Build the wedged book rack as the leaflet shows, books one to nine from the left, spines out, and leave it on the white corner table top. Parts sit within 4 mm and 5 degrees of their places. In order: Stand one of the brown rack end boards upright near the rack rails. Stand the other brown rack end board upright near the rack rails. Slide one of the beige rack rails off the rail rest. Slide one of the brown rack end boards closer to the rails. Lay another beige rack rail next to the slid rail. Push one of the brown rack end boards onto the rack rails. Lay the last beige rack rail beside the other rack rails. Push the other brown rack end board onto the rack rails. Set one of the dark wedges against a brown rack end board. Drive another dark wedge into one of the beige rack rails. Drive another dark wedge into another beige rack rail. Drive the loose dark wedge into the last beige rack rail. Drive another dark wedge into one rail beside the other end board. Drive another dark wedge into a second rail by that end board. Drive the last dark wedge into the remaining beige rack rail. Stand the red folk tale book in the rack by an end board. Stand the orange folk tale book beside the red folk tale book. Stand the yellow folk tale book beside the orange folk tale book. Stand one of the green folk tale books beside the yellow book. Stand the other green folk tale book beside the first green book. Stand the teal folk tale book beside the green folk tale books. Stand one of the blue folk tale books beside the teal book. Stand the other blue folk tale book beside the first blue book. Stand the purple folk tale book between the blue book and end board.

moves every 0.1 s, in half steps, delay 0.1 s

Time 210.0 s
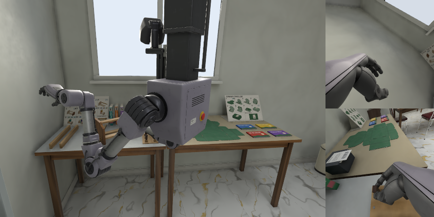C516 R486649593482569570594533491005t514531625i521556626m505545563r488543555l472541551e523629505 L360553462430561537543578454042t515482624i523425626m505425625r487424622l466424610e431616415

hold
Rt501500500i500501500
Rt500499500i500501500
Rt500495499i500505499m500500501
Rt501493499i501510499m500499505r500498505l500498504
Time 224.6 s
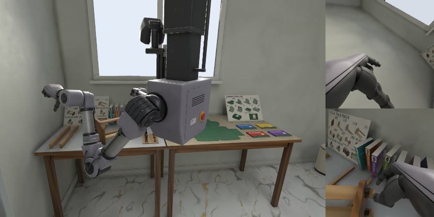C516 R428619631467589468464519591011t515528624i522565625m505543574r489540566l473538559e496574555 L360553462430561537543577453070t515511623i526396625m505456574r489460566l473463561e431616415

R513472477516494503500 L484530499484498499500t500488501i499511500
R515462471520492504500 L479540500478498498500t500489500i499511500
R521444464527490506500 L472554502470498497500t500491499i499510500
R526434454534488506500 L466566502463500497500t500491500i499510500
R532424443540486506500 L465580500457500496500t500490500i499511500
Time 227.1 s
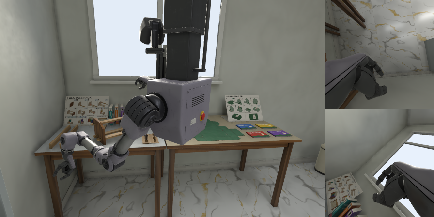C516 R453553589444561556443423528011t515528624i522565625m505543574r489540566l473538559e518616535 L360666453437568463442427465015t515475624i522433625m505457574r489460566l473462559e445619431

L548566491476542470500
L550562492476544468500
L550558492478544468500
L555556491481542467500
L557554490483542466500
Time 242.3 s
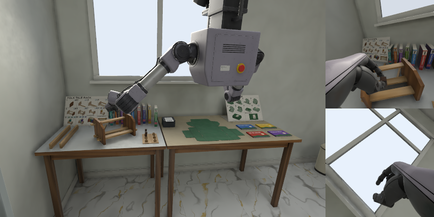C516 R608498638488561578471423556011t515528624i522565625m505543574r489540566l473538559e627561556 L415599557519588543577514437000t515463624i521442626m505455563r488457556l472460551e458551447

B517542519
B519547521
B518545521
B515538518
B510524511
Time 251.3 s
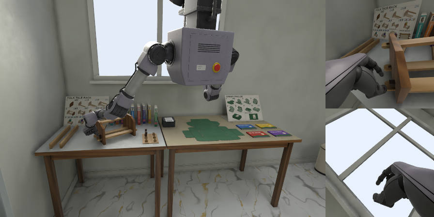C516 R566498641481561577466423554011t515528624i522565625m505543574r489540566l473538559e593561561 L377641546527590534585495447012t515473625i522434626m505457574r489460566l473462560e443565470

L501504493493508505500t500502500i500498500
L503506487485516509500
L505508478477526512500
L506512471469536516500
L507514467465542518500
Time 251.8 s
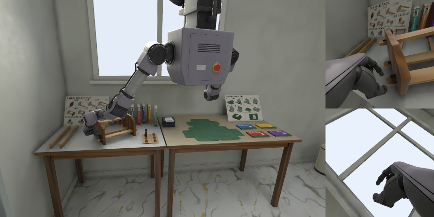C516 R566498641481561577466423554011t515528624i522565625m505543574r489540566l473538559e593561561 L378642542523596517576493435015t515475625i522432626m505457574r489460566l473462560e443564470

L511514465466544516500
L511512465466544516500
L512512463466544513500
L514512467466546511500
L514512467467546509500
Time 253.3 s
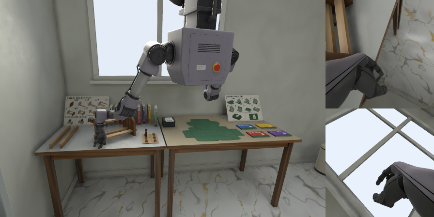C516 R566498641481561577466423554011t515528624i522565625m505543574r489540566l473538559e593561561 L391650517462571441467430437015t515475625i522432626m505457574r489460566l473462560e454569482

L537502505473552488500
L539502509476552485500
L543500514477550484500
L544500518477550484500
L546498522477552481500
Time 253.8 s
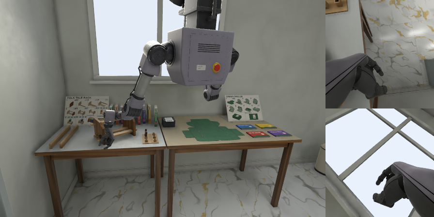C516 R566498641481561577466423554011t515528624i522565625m505543574r489540566l473538559e593561561 L401650520443565449436426478015t515475625i522432626m505457574r489460566l473462560e462571489

L547496525477552481500
L546494530480550481500
L547492534481550479500
L548488539481550479500
L550488540481550479500
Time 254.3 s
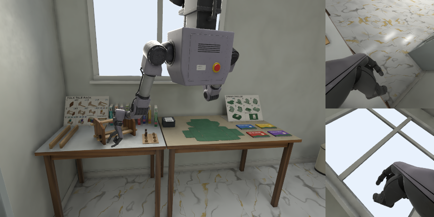C516 R566498641481561577466423554011t515528624i522565625m505543574r489540566l473538559e593561561 L414648528435568467424441527015t515475625i522432626m505457574r489460566l473462560e472571499

L550486540481548479500
L548484542482548478500
L547480546482550478500
L546480545484546479500
L536484535487534484500
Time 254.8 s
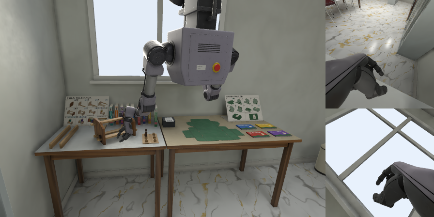C516 R566498641482561577466423554011t515528624i522565625m505543574r489540566l473538559e593561561 L427644541439578485437464569015t515475625i522432626m505457574r489460566l473462560e481568508

L522488523492522491500
L510494510497512495500
L503498503
hold
hold
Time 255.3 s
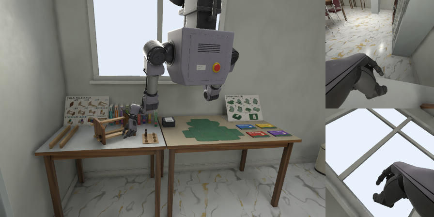C516 R566498641481561577466423554011t515528624i522565625m505543574r489540566l473538559e593561561 L432642545442581490446471579015t515475625i522432626m505457574r489460566l473462560e483567510

B500499499
B501492489
B501478472
B501464455
B501457445
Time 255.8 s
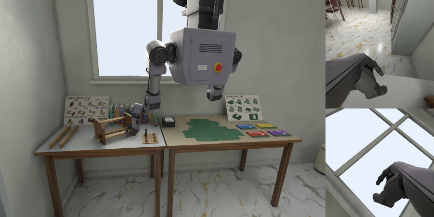C516 R586498643487561578471423556011t515528624i522565625m505543574r489540566l473538559e607561561 L444642558442581494452471583015t515475625i522432626m505457574r489460566l473462560e494567518

B501457445
B501464454
B501476468
B500491487
hold
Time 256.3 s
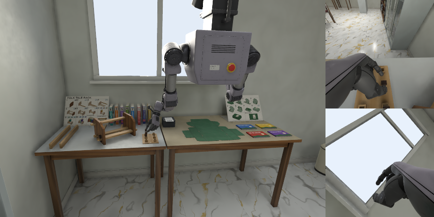C516 R626498642499561579479423560011t515528624i522565625m505543574r489540566l473538559e634561558 L474642578442581503465472589015t515475625i522432626m505457574r489460566l473462560e515567532

hold
hold
hold
hold
L500502500
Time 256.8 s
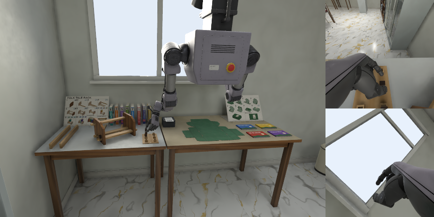C516 R624498642499561579479423560011t515528624i522565625m505543574r489540566l473538559e633561558 L472642577442581503464471589015t515475625i522432626m505457574r489460566l473462560e514567531

L504514500
L508526502
L505532503
L503528504
L500516500
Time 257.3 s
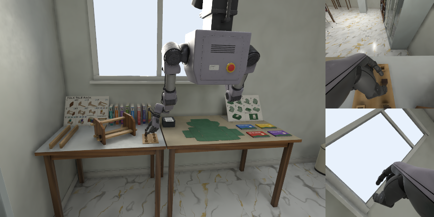C516 R624498642499561579479423560011t515528624i522565625m505543574r489540566l473538559e633561558 L473648578441581502464472589015t515475625i522432626m505457574r489460566l473462560e514565536

hold
L501502498498500499500
hold
hold
hold
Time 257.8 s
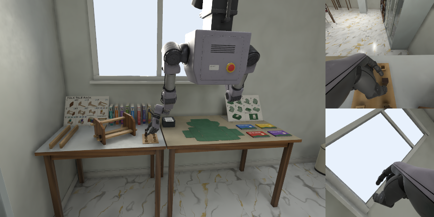C516 R624498642499561579479423560011t515528624i522565625m505543574r489540566l473538559e633561558 L473649577442581502464472589015t515475625i522432626m505457574r489460566l473462560e514564537

hold
Lt500495500i500504500
Lt500493500i499506500
hold
Lt500494500i499506500
Lt500494500i499506500
Lt500495500i499506500
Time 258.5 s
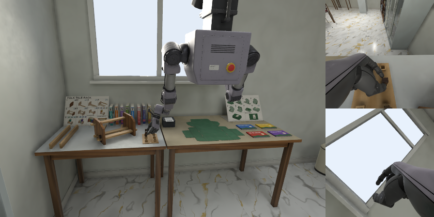C516 R624498642499561579479423560011t515528624i522565625m505543574r489540566l473538559e633561558 L473649578442581502464472589004t515467625i522439626m505457574r489460566l473462560e514564537

Lt500494499i499507499
Lt501495498i500506498
Lt501488496i499511495m500500498r500500498l500500498
Lt503482493i499517492m500500497r500500497
L499488502m500500497l500500497
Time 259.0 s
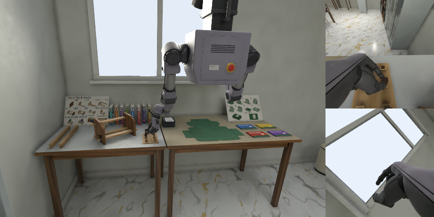C516 R624498642499561579479423560011t515528624i522565625m505543574r489540566l473538559e633561558 L473649577442581502464472589000t514464624i521443626m505457573r489460565l473462559e514564537

L499466502t504482494i499517493m500500497r500500497
L497452501504494502500t504483494m500500497r500500497l500500498
L496452504511482505500m500500497l500500498
L489452508520468510500m500500497r500500497l500500498
L485456508525456513500
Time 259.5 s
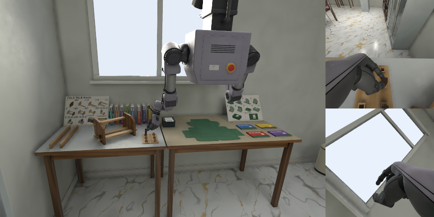C516 R624498642499561579479423560011t515528624i522565625m505543574r489540566l473538559e633561558 L472639578440580502457466584000t513463624i521443626m505457568r489460561l473462555e514568530

L481460506527452513500t505483494m500500497r500499497l500499498
L479464505528452512500
L475466505528452512500
L471468504529452510500m500499498r500499499l500499498
L470472503529452510500
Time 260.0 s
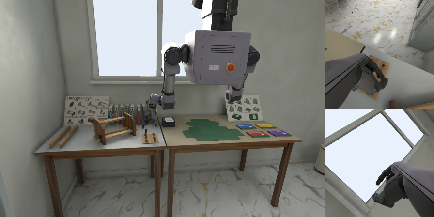C516 R624498642499561579479423560011t515528624i522565625m505543574r489540566l473538559e633561558 L466628580432573492432442545000t513463624i521443626m505457565r488459557l473461553e509571524

L468474502530452508500
L464474500530452506500t506483494i499518492m500499499r500499499l500499499
L462476499530452506500
L462476501531452505500
L462476504532452503500
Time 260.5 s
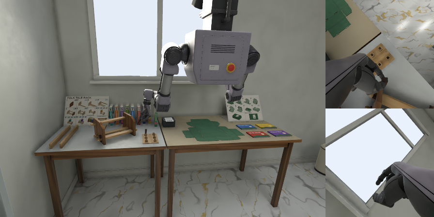C516 R624498642499561579479423560011t515528624i522565625m505543574r489540566l473538559e633561558 L457621580433572481428431493000t514463624i521443626m505455563r488458556l472460551e499573517

L462478505533452501500
L462480505532454498500
L462478505533454496500
L465478507534454495500
L467478508534456490500
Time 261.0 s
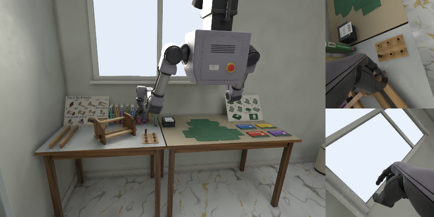C516 R624498642498561579479423560011t515528624i522565625m505543574r489540566l473538559e633561558 L447615581444579476442442443000t514463624i521443626m505455563r488457556l472460551e485573507

L468478511535456488500
L470478512534456486500
L475478510534458481500
L479476512534458477500
L482478513533458474500
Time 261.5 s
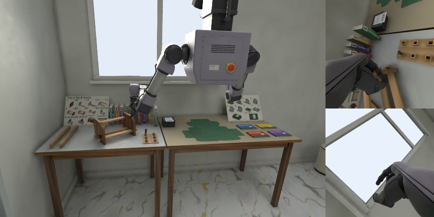C516 R624498642499561579479423560011t515528624i522565625m505543574r489540566l473538559e633561558 L440609584464592484468472409000t514463624i521443626m505455563r488457556l472460551e471568494

L485478513530460471500
L486478511530460468500
L488480510529462465500
L491482509527464464500
L492484507524464461500
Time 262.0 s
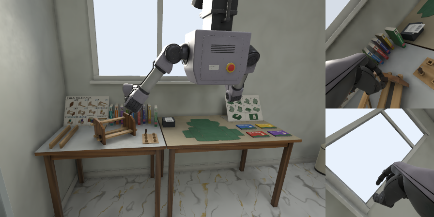C516 R624498642498561579479423560011t515528624i522565625m505543574r489540566l473538559e633561558 L438603588496600503502503400000t514463624i521443626m505455563r488457556l472460551e459560483

L493486505522466460500
L492490503521466459500
L491490500520466456500
L490492497517466457500
L489496495514468458500
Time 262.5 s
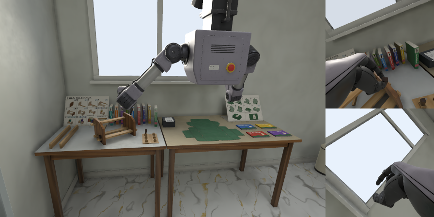C516 R624498642499561579479423560011t515528624i522565625m505543574r489540566l473538559e633561558 L437600590529592526537514408000t514463624i521443626m505455563r488457556l472460551e452553475

L492500494513474464500
L493502496511480474500
L496500498505488485500
L498500499
hold
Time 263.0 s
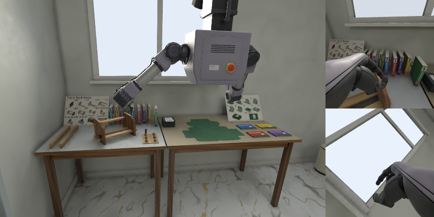C516 R624498642499561579479423560011t515528624i522565625m505543574r489540566l473538559e633561558 L436599590545579541557510419000t514463624i521443626m505455563r488457556l472460551e451550472

L500500500500500500500
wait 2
B500501501
B504507507
B512517519
B520529532
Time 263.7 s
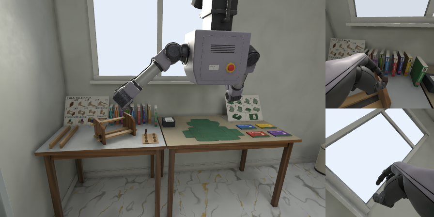C516 R620498643498561579478423559011t515528624i522565625m505543574r489540566l473538559e627561561 L433599588544579542559510420000t514463624i521443626m505455563r488457556l472460551e447550470

B526539543
B530546550
B532549553
B531547552
B528543548
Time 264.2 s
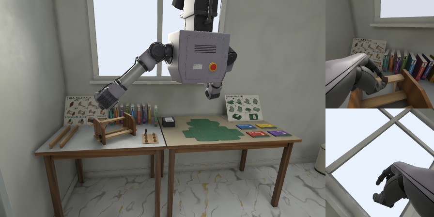C516 R565498660484561577468423555011t515528624i522565625m505543574r489540566l473538559e585561581 L390598573536579549572510431000t514463624i521443626m505455563r488457556l472460551e425550458

B523537541
B517526529
B509513515
hold
hold
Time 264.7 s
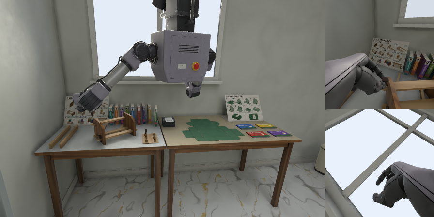C516 R529498665475561575462423551011t515528624i522565625m505543574r489540566l473538559e563561587 L365598559530579553579510440000t514463624i521443626m505455563r488457556l472460551e415550450

hold
hold
hold
hold
L500524500503498500500
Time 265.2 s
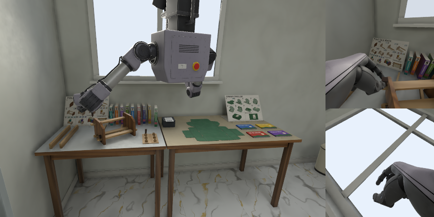C516 R530498665475561575462423551011t515528624i522565625m505543574r489540566l473538559e564561587 L366599559530579553579510440000t514463624i521443626m505455563r488457556l472460551e416550451

L503550500
L506576500506496500500
L503590500507494501500
L504600501507492501500t506483494
L504600501507494501500
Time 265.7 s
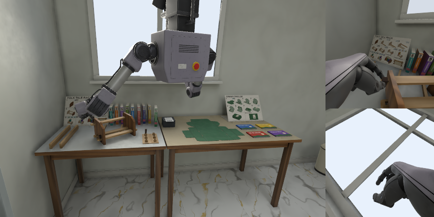C516 R530498665475561575462423551011t515528624i522565625m505543574r489540566l473538559e564561587 L367617559528577558581513443000t514463624i521443626m505455563r488457556l472460551e425562459

L509590503506494500500
L509576506504494501500
L513556510
L513530513
L507514507
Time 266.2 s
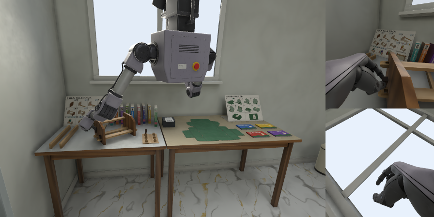C516 R530498665475561575462423551011t515528624i522565625m505543574r489540566l473538559e564561587 L370637561525574562583516447000t516464624i521443626m505455563r488457556l472460551e430568469

hold
hold
hold
hold
L501508499500508506500
L501514499499516510500
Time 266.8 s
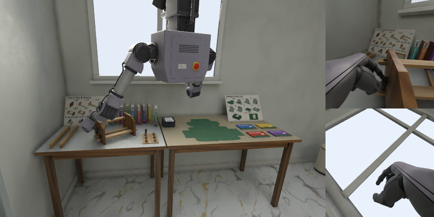C516 R530498665475561575462423551011t515528624i522565625m505543574r489540566l473538559e564561587 L370638562525574562583516446000t516464624i521443626m505455563r488457556l472460551e429567470

L501510499t503483494
L501506499500504503500
L504504496
L504500496
L503500497496500496500
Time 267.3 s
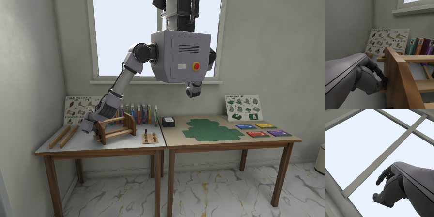C516 R530498665475561575462423551011t515528624i522565625m505543574r489540566l473538559e564561587 L371640561526576560578520441000t515464624i521443626m505455563r488457556l472460551e428567470

L500498500491500492500
L494498506486500486500
L492498509480500483500
L492498511477500483500
L492500511479500485500
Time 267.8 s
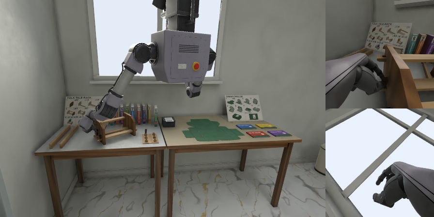C516 R530498665475561575462423551011t515528624i522565625m505543574r489540566l473538559e564561587 L370640562535579550580504439000t515464624i521443626m505455563r488457556l472460551e428567475

L492502509481500485500
L492502509484500488500
L496504507490500493500
L499506504493502496500
hold
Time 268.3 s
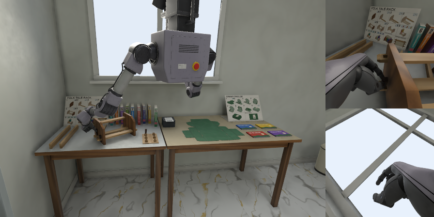C516 R530498665475561575462423551011t515528624i522565625m505543574r489540566l473538559e564561587 L369641564543581539579487440000t515464624i521443626m505455563r488457556l472460551e425566483

L499502501
hold
hold
hold
hold
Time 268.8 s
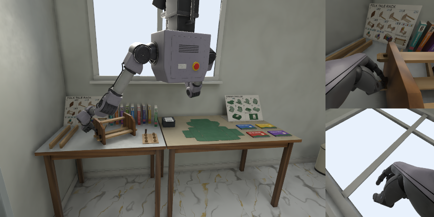C516 R530498665475561575462423551011t515528624i522565625m505543574r489540566l473538559e564561587 L368641564544581538579486440000t515464624i521443626m505455563r488457556l472460551e425566484

hold
L503502500
hold
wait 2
L501504504493496499500
L502510507489494497500
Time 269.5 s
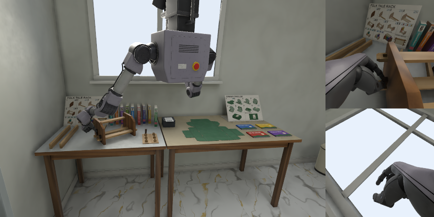C516 R530498665475561575462423551011t515528624i522565625m505543574r489540566l473538559e564561587 L369641564544582538579485440000t515464624i521443626m505455563r488457556l472460551e426567484

L503514506493496502500
L504516501500498506500
L504518499506498506500
L504516499507500507500
L503516500504500504500
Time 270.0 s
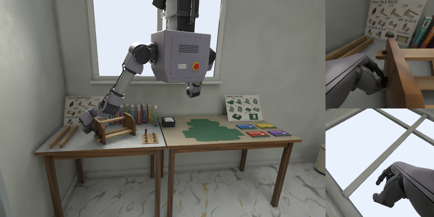C516 R530498665475561575462423551011t515528624i522565625m505543574r489540566l473538559e564561587 L369645565540583538581486443000t515464624i521443626m505455563r488457556l472460551e428568486

L503516500
L503510500501500501500
hold
hold
hold
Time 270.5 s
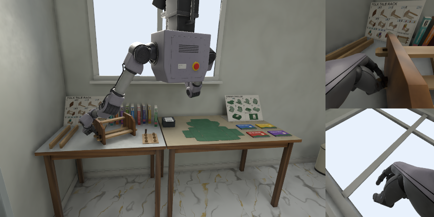C516 R530498665475561575462423551011t515528624i522565625m505543574r489540566l473538559e564561587 L369647565539583539581489443000t515464624i521443626m505455563r488457556l472460551e428568487

Lt502491498i499509497
Lt500499500i500500501
Lt500501500i500499500
hold
Lt500501500i500500499
Lt500502500i500500499
Lt500505500i500496499m500500501
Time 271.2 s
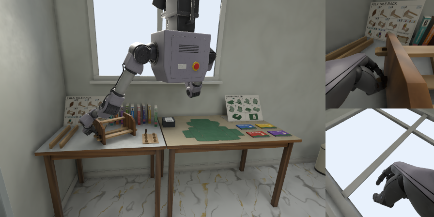C516 R530498665475561575462423551011t515528624i522565625m505543574r489540566l473538559e564561587 L369647565539583539581489443003t515465625i522440626m505455563r488457556l472460551e428568487

Lt500508500i500493499m500501505r500502505l500501504
Lt500506500i500493500m500501506r500501505l501503505
Li500497500m500500506r500501505l501502506
Lm500500506r500501506l500501504
Li500501500m500501505l500500503
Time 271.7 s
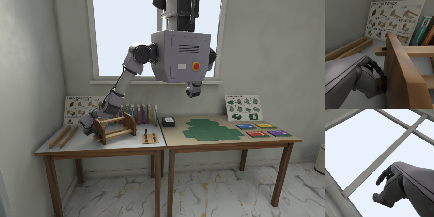C516 R530498665475561575462423551011t515528624i522565625m505543574r489540566l473538559e564561587 L369647565539583539581489443013t515472625i522434625m505456570r489459562l473462557e428568487

L496492496m500501504l500500502
L486478489
L478472482r500500501l500500501
L476472482
L484482488
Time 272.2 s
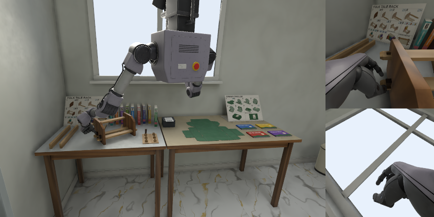C516 R530498665475561575462423551011t515528624i522565625m505543574r489540566l473538559e564561587 L365642561539583539581489443012t515473625i522434625m505457574r489460566l473462559e425567482

L491492494
hold
L500500500
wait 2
L499474496t500502500i500498500
L496442493501500499500
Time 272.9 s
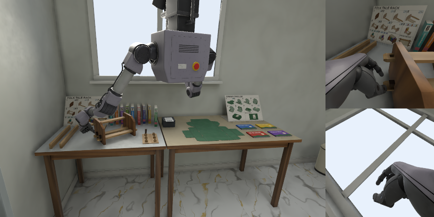C516 R530498665475561575462423551011t515528624i522565625m505543574r489540566l473538559e564561587 L365641561539583539581489443012t515473625i522434625m505457574r489460566l473462559e424566480

L493410490
L494384494
L499378499
L501382504
L504406507
